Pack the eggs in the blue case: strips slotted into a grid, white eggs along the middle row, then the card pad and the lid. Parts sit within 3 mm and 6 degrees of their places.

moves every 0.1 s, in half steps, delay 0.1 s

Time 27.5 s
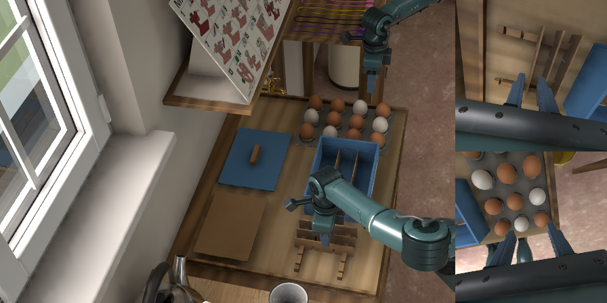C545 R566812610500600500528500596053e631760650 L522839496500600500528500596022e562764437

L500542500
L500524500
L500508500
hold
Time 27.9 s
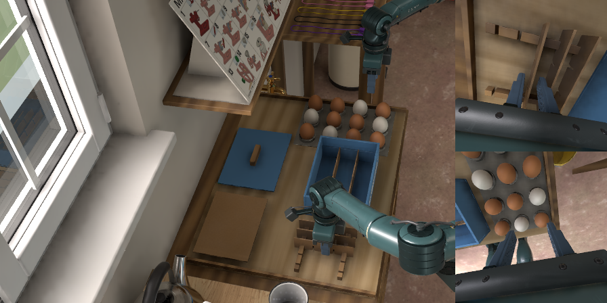C545 R566812610500600500528500596053e631760650 L521846496500600500528500596022e562767438

L500500500500500500478
hold
hold
hold
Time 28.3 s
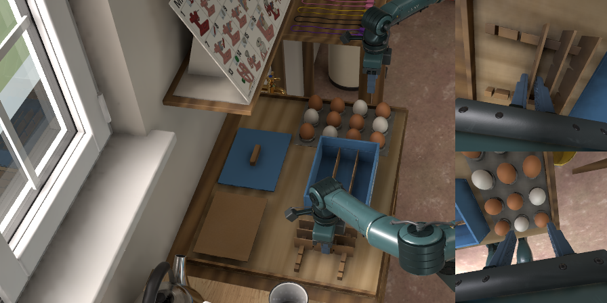C545 R566812610500600500528500596053e631760650 L521846496500600500528500596008e562767438

L500498500
L500488500e502486499
L500472500
L500446500
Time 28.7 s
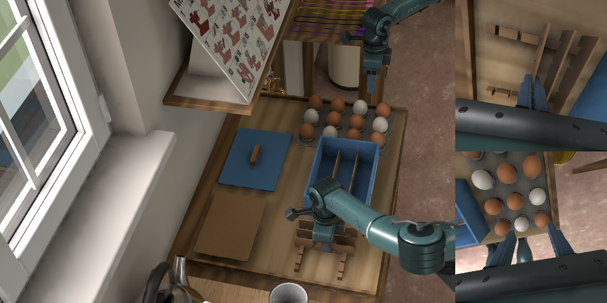C545 R566812610500600500528500596053e631761650 L521845496500600500528500596002e562764438

L501426502
L503428512
L509438524
L511446532
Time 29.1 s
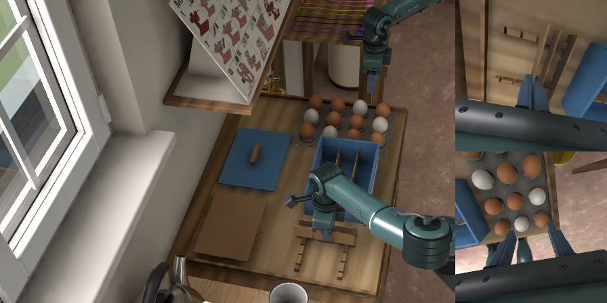C545 R566812610500600500528500596053e631761650 L522831497500600500528500596002e563758438

L512450536500498500500
L520470561500494500500
L528490590500490500500e488488566
L534502605499488498500e486492583
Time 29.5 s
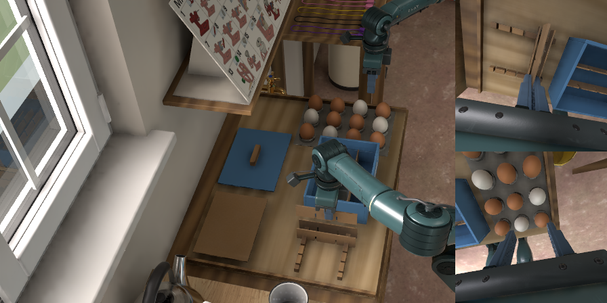C545 R566812610500600500528500596053e631761650 L526822508500600500525500597002e562754447

L534502605502488499500
L536502604502490499500
L534502603500490500500
L535500606500488500500
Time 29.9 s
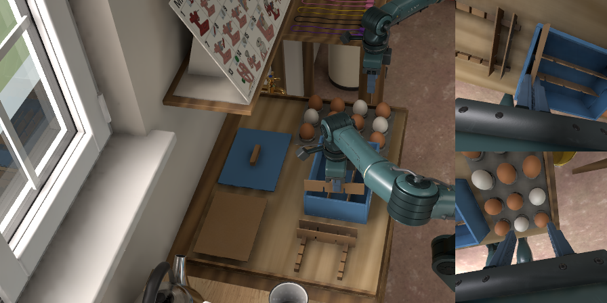C545 R566812610500600500528500596053e631761650 L533823530500600500517500599002e560754465

L535500606502488499500
L533500601502490499500
L531502593502492501500
L525502572501492502500
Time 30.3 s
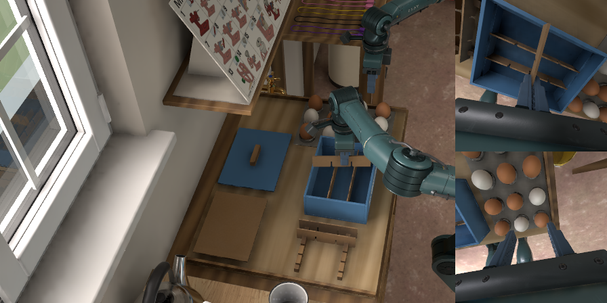C545 R566812610500600500528500596053e631761650 L540823553501600500509500600002e563757484

L516500547
L507500523
hold
hold
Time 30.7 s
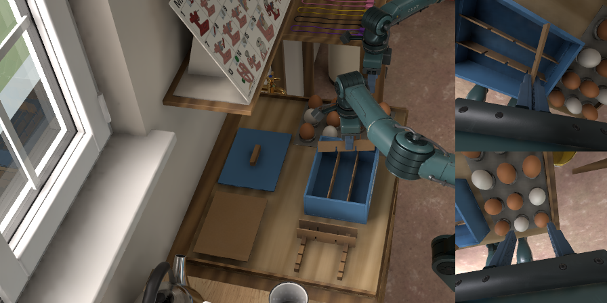C545 R566812611500600500528500596053e631761650 L543823561500600500506500600002e565758491

hold
L499510498
L499524498e500504500
L499530498500504500500
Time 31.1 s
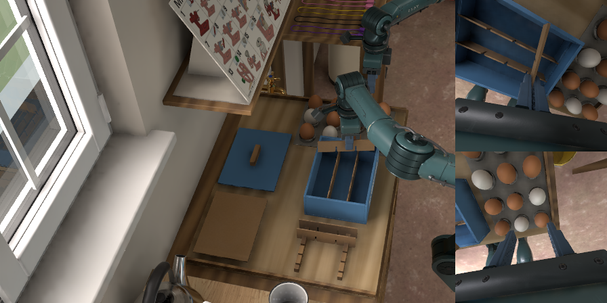C545 R566812610500600500528500596053e631761650 L543824561500600500506500600002e565758490

L500530500500512500500
L502530499500522500500
L499526498502530499500
L499522498502526499500
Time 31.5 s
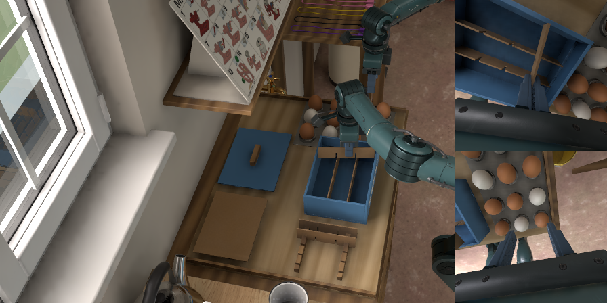C545 R566812611500600500528500596053e631761650 L543831561500600500517500598002e565762490

L499520498500516500500
L500518500498508501500
L500518500
L500524500
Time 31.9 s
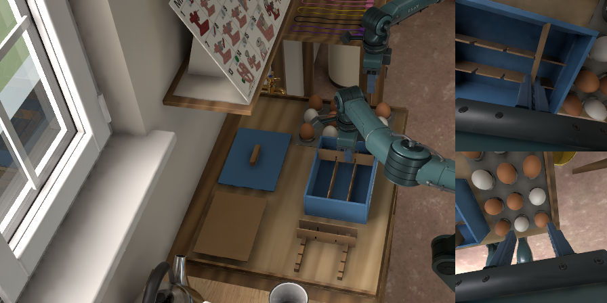C545 R566812611500600500528500596053e631761650 L543835561500600500528500596002e565764491

L500530500
L501532502
L501532502
L500528500
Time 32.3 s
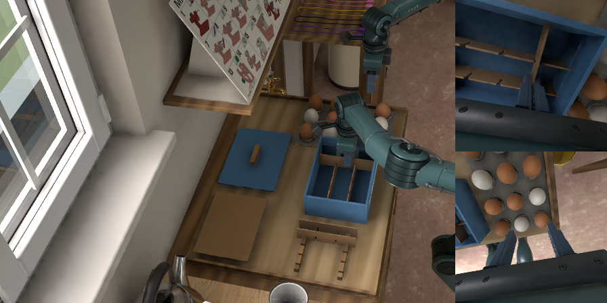C545 R566812610500600500528500596053e631761650 L543841561500600500528500596002e565768492

L500520500
L500510500
L500504500
hold
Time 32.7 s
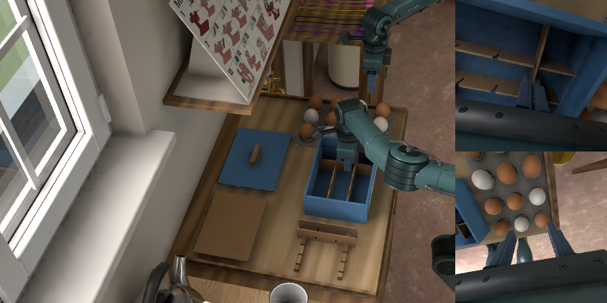C545 R566812610500600500528500596053e631761650 L543845561500600500528500596002e565769492

hold
L500502500502500499512
hold
hold
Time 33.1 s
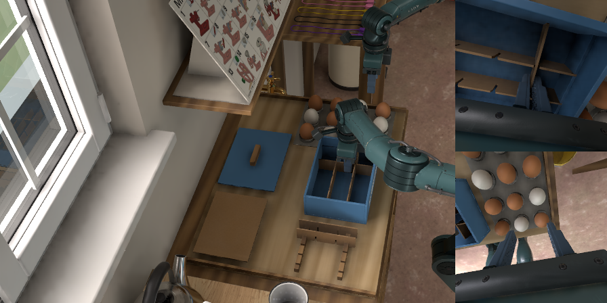C545 R566812610500600500528500596053e631761650 L543845561500600501528499596014e564770491

hold
L500492500
L500484500
L500466500
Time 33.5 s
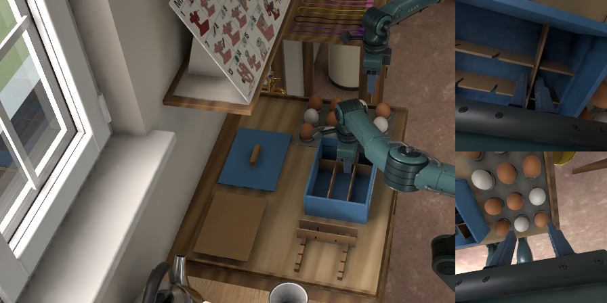C545 R566812610500600500528500596053e631761650 L543843561500600501528499596014e564769491

L500446500
L497428490498500501508
L490420474
L483436449
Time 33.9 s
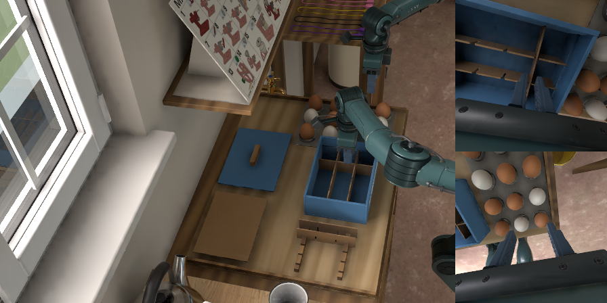C545 R566812611500600500528500596053e631761650 L542830559500600500528500596022e564761488

L473468422
L466492406e483478413
L465502400
L467502399
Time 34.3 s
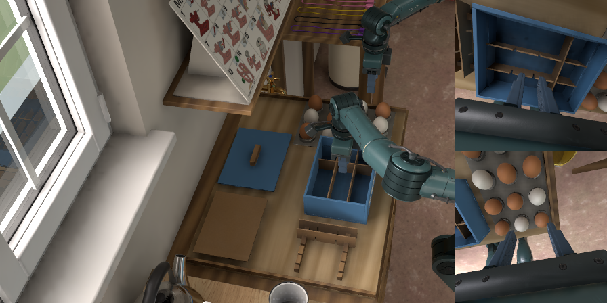C545 R566812610500600500528500596053e631760650 L536825540500600501528499596022e560756471

L467502399
L465502400
L467506401
L468516405
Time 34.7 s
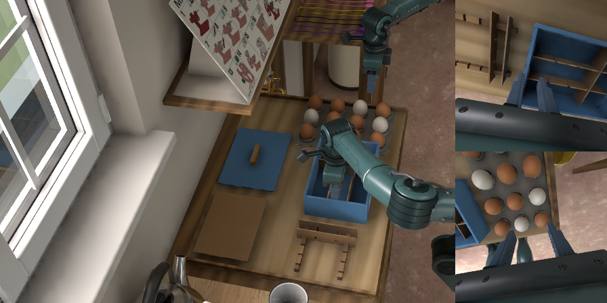C545 R566812611500600500528500596053e631761650 L529826519500600501528499596022e560756452

L471532415
L476538432
L482530453e505508474
L490518474
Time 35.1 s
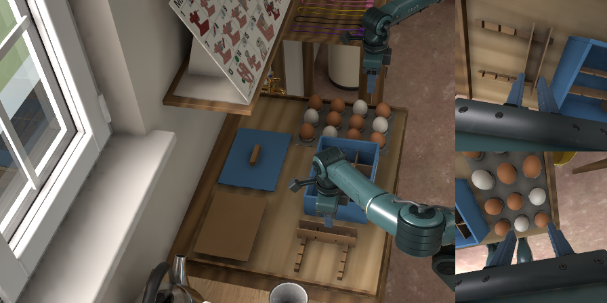C545 R566812610500600500528500596053e631761650 L524833504500600500528500596022e562759442

L497506490
hold
hold
hold
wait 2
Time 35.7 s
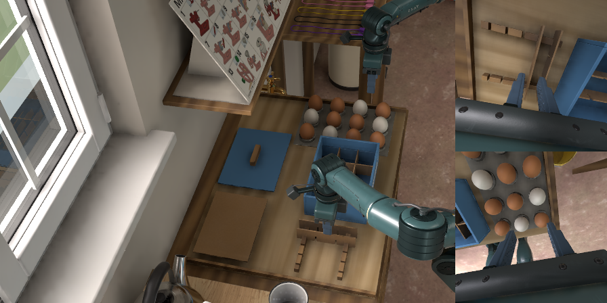C545 R566812610500600500528500596053e631761650 L524834503500600500528500596022e562759441

L501500502
hold
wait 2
L500508500
L500518500
